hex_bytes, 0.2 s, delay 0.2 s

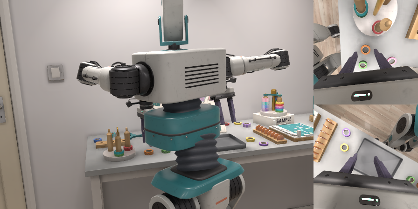R 339 389 1502, 14 96 -25, -85 -1 -52, 66. L -64 449 1420, 0 100 -1, -45 1 89, 66. Base. Camera 509, -1 19 98, 100 5 0

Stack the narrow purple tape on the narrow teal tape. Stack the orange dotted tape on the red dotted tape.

92E6209057B484C8FF7C68017FB8048008008007C0800800800
